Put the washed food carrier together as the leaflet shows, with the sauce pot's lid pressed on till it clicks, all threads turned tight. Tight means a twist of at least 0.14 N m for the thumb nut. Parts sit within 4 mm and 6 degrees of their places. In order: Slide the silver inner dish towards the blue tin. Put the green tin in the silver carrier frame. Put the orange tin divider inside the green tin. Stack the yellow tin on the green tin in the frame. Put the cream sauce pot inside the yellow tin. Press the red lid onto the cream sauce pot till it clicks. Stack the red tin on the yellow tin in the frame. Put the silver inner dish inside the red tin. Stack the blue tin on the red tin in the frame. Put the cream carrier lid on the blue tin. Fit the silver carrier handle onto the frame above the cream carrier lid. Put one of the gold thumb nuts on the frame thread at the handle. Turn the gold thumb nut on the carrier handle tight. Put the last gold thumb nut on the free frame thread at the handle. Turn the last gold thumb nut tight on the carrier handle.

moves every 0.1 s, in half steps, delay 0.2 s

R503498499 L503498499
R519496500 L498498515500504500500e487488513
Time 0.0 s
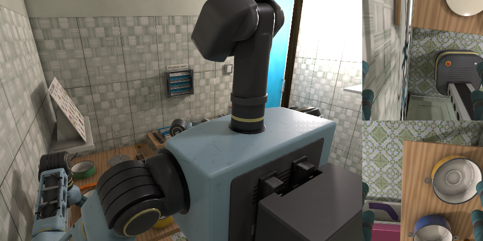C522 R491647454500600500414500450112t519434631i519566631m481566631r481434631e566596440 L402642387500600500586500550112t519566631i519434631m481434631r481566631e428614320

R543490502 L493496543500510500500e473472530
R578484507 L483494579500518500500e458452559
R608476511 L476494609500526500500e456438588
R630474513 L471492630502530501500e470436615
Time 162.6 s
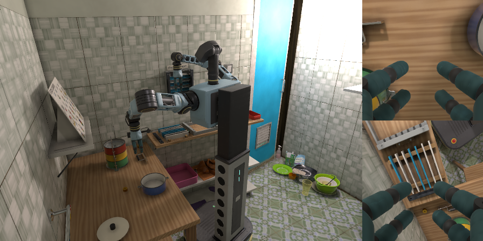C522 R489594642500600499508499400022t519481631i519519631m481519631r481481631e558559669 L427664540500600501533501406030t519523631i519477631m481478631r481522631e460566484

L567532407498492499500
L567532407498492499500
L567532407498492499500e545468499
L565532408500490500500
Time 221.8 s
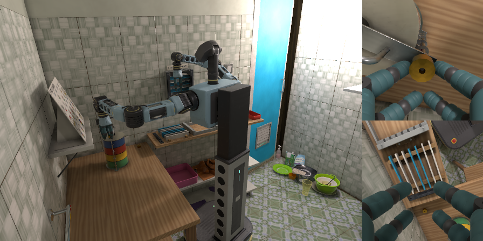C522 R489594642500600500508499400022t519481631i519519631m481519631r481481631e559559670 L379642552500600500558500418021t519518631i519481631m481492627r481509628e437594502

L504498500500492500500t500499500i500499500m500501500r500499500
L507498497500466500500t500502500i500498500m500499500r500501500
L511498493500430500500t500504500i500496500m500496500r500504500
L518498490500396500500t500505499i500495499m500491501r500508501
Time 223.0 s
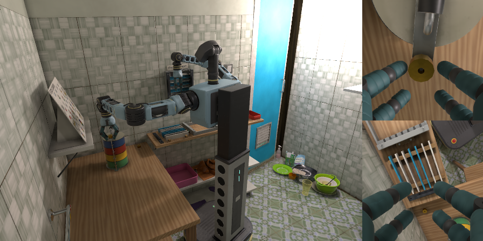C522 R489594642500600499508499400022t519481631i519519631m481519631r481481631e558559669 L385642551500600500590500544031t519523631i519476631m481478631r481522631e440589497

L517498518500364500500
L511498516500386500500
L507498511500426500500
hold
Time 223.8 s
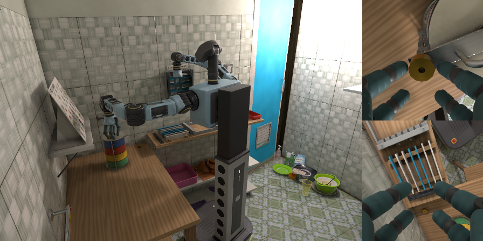C522 R489594642500600499508499400022t519481631i519519631m481519631r481481631e558559669 L387642554500600500523500597030t519523631i519477631m481477631r481522631e439590498

L503498499500502500500
L504498498500508500500t500495500i500505500m500505500
L502498497500520500500t500495498i500508497m500507497r500493498
L501498491500560500500t500484493i500526488m500524489r500477490
L496498484500604500500t500474487i500539477m500536478r500464479
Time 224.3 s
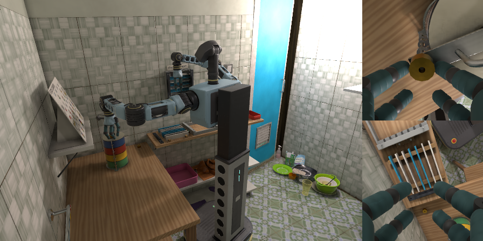C522 R489594642500600499508499400022t519481631i519519631m481519631r481481631e558559669 L387642554500600500525500597024t519519631i519479632m481482631r481519631e439590498

L491498480502638501500t500475487i500539476
L485496482502654501500t500476488i500538478m500521486r500478486
L480496486502660501500t500478490i500535481m500519489r500481489
L478496489501662503500t500479491i500534482m500517490r500482490
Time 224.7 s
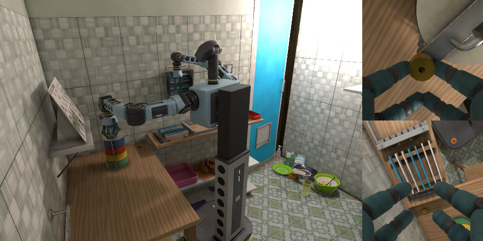C522 R489594642500600499508499400022t519481631i519519631m481519631r481481631e558559669 L387642552501600500564500577020t519517630i519481631m481496625r481506626e440589497

L477496496501662503500t499480492i500533484m500516491r500483491
L477496503499662502500t499481492i500531484m500515491r500485491
L479496508500664500500t499482493i500529486m500513493r500486492
L481496512500656500500t500483493i500527487m500512494r500488493e482522526
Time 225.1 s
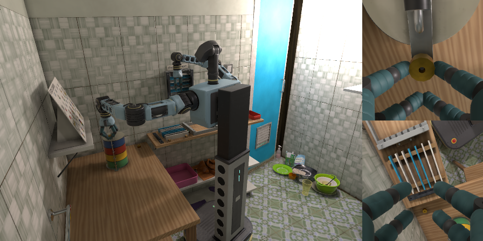C522 R489594642500600499508499400022t519481631i519519631m481519631r481481631e559559669 L383642550500600500600500500020t519517630i519481631m481495626r481506626e439590498

L489496510500614500500t500484494i500526489m500510495r500489495e486514520
Lt500485494i500525489m500509495r500491495e492504509
Lt500485495i500524490m500509496r500491496
L504496500500508500500t500486495i500523490m500508496r500492496
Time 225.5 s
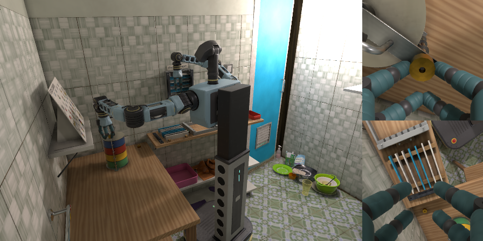C522 R489594642500600500508500400022t519481631i519519631m481519631r481481631e559559670 L379642552500600500563500423020t518518630i519481631m481495626r481506627e437593502

Lr500493496
Lt500487496i500521492m500506497r500494497
Lt500488496i500520492r500495497
L505496499500496500500t500494498i500511497m500503499r500497499
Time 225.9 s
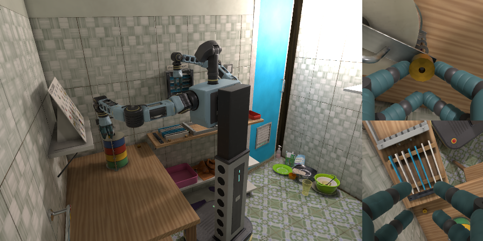C522 R489594642500600499508499400022t519481631i519519631m481519631r481481631e559559669 L379642552500600500558500419021t519517630i519481631m481495627r481506627e437593502

L505498499500492500500t500500499i500501500m500501500r500499500
L508498495500462500500t500502500i500498500m500498500r500502500
L514498492500418500500t500504500i500496499m500496500r500504500
L521496489500376500500t500504500m500496500
L525496489499352502500
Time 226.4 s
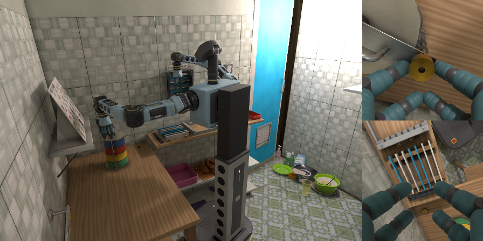C522 R489594642500600499508499400022t519481631i519519631m481519631r481481631e559559670 L379642552501600500566500425025t519520631i519478632m481493627r481508627e437593501

L527498493500342500500t500501500i500501500m500491502r500508502
L528498500500338500500i500501500m500490503r500510503
L527498505500338500500m500490503r500510503
L526498511500338500500m500493502r500507502
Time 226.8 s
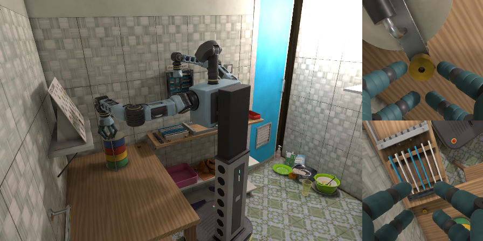C522 R489594642500600499508499400022t519481631i519519631m481519631r481481631e558559669 L383642550500600500600500495030t519523631i519476631m481487628r481514628e439590498

L524498514500338500500m500495501
L519498519500336500500m500497501
L515498518500362500500
L509498512500410500500r500501500
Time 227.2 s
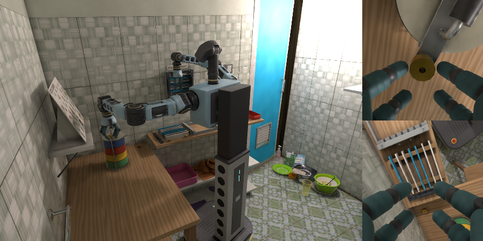C522 R489594642500600499508499400022t519481631i519519631m481519631r481481631e558559669 L386642551500600500575500566030t519523631i519477631m481479630r481521631e440589497

hold
hold
L504498500
hold
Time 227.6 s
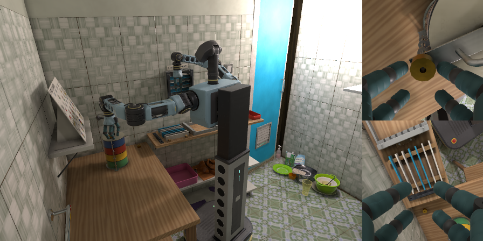C522 R489594642500600499508499400022t519481631i519519631m481519631r481481631e558559669 L387642554500600500523500597030t519523631i519477631m481477631r481523631e439590498

hold
Lt500496500i500504500m500505500r500496500
L503498499500502500500
L504498498500508500500i500504500m500505500r500496500
L502498497500520500500t500501500i500504500r500496500
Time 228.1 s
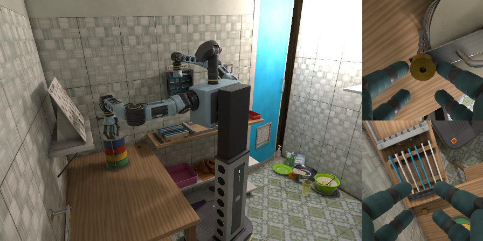C522 R489594642500600499508499400022t519481631i519519631m481519631r481481631e558559669 L387642554500600500523500597025t519520631i519479631m481480631r481520631e439590498

L499498490499560502500t500489496i500517494m500516493r500484494
L495498485499604502500t500478490i500533483m500532482r500469483
L490498482502638501500t500476488i500535480m500532480r500469481
L484498484502654501500t500477489m500521487r500480487
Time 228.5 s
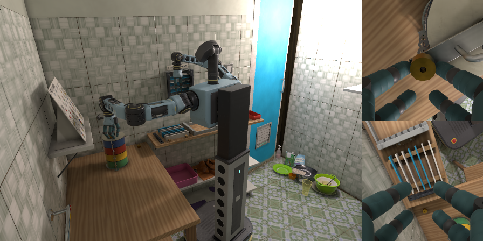C522 R489594642500600500508499400022t519481631i519519631m481519631r481481631e558559669 L387642553500600499547500588021t519519630i519482631m481494626r481506626e440589497

L479496488500660500500t500477489i500536478m500521486r500479486
L476496493500662500500t500475488i500538476m500523484r500476484
L475496499500664500500t500476488r500477484
L478496505500664500500i500537477m500523485r500477485
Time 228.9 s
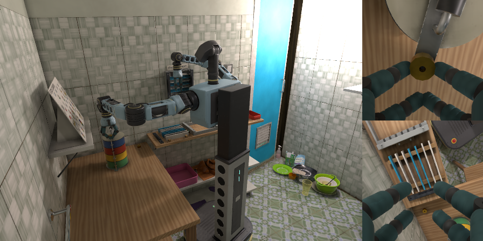C522 R489594642500600500508500400022t519481631i519519631m481519631r481481631e558559669 L384642550500600500597500522020t518518629i519482630m481496625r481506626e439590498

L479496511502662501500t500476489m500522485r500478485
L484496516502654501500
L489496514500612500500
L497496510500566500500
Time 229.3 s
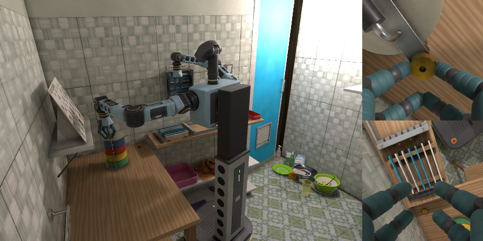C522 R489594642500600500508500400022t519481631i519519631m481519631r481481631e559559670 L380642551500600500579500438019t518518629i519482630m481496626r481506626e437593501

Lt500477489i500536478m500521486r500478486
hold
hold
hold
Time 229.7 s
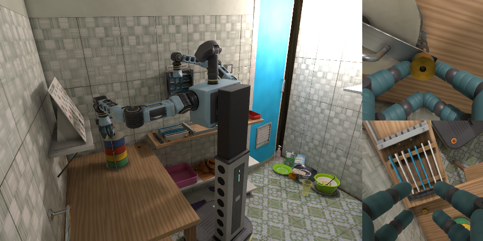C522 R489594642500600499508499400022t519481631i519519631m481519631r481481631e559559670 L379642552500600500558500419020t518518629i519482630m481496626r481506626e437594502

hold
L504496500500494500500t500488496i500520492m500511494r500489494
L505496499500482500500t501500500i500499500m500501500r500500499
L510496495500448500500t500502500i500498500m500498500r500502500
L517496491500410500500t500502500i500497500m500497500r500503500
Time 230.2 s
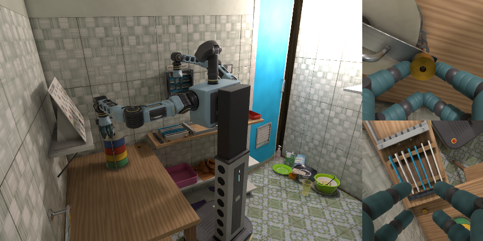C522 R489594642500600500508499400022t519481631i519519631m481519631r481481631e559559670 L379642552500600500560500420021t518519630i519481631m481495626r481507626e437594502

L521496489500382500500
L524498491500370500500
L525498494500366500500
L524498498500366500500
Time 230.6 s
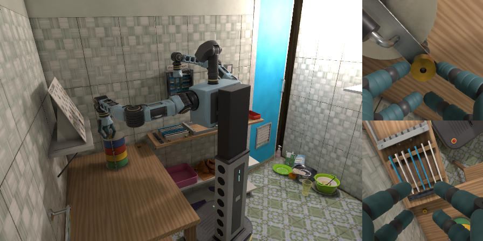C522 R489594642500600499508499400022t519481631i519519631m481519631r481481631e559559669 L381642551500600500593500463026t518521630i519479631m481492626r481509626e438592500

L525498501500364500500m500493502r500506502
L525498506500364500500i500499500m500489503r500510503
L524498510500364500500t500501500m500490503r500509503
L521498512500364500500t500501501m500492503r500507503
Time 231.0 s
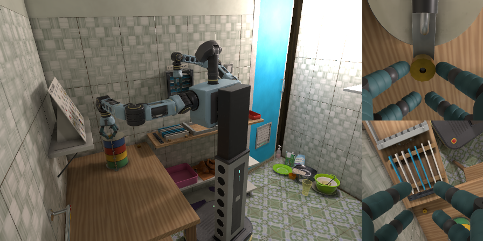C522 R489594642500600499508499400022t519481631i519519631m481519631r481481631e558559669 L384642551500600500593500536027t518521630i519478631m481487627r481513628e440589497

L517498515500364500500m500495502r500504502
L513498517500372500500r500503501
L510498515500406500500m500497501r500503501
L507498509500446500500t500501500i500499500
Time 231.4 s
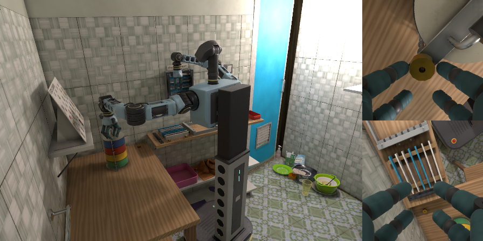C522 R489594642500600499508499400022t519481631i519519631m481519631r481481631e558559669 L387642553500600500552500585028t518522631i519478631m481480630r481520630e440589497

hold
hold
Lm500499500r500501500
hold
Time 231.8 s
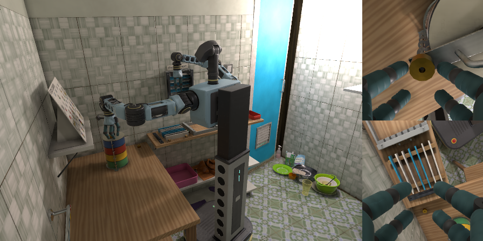C522 R489594642500600499508499400022t519481631i519519631m481519631r481481631e558559669 L387642554500600500522500598030t518523631i519477631m481478631r481522631e439590498

Lt500495500i500504500m500504500r500495500
Lr500495500
L503498499500504500500t500495500r500495500
L504498498500510500500t500499500i500499500m500501500r500499500
L501498494500538500500t500489496i500517494m500516494r500483494
L498498487500584500500t500478489i500533483m500532483r500468482
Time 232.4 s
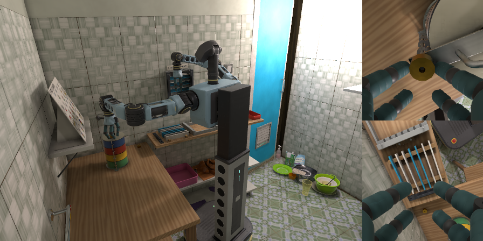C522 R489594642500600499508499400022t519481631i519519631m481519631r481481631e558559669 L387642554501600500523500597024t518519631i519479631m481481631r481518631e439590498

L492498481500624500500t500473485i500541475m500537476r500463475
L488496481502648501500t500477488i500537479m500523485r500478485
L483496482502658501500t500478490i500535481m500520488r500480488
L479496488502662501500t500479491i500533483m500518489r500482489
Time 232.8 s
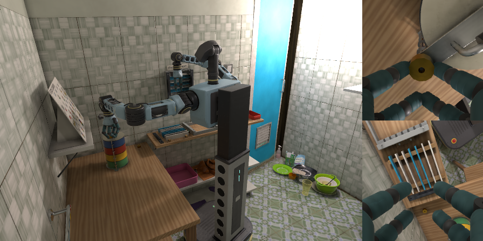C522 R489594642500600499508499400022t519481631i519519631m481519631r481481631e558559669 L386642552501600499563500577019t518516630i519481630m481495626r481504626e440589497

L476496493500662500500t500480491i500532484m500517490r500483490
L478496498499662502500t501481492i500530485m500516491r500484491
L478496505500662500500t501482492i500529486m500515492r500485492
L479496511502662501500t500482493i500527487m500513493r500486492
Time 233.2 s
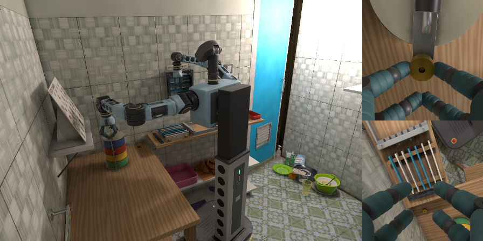C522 R489594642500600500508500400022t519481631i519519631m481519631r481481631e558559669 L383642550501600500600499500020t518517630i519481630m481494626r481505626e439591499

L486496512500636500500t500483493i500526488r500487493
L492496509502588501500t500484494i500526489m500512494r500488494
L500496504499544502500i500525489m500511494r500489494
Lt500484494i500524490m500510495r500490495
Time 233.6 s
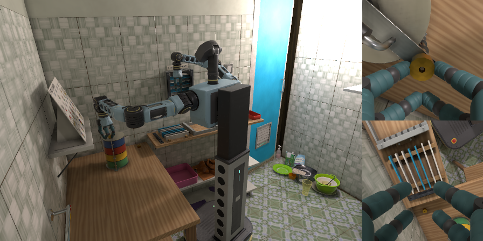C522 R489594642500600500508500400022t519481631i519519631m481519631r481481631e559559670 L379642552500600500568500426020t519517630i519481630m481494626r481505626e437594502

L504496500500504500500t500485494i500523490
Lt500486495i500522491m500509496r500491496
Lm500508496r500492496
Lt500490496i500516494m500506497r500494497
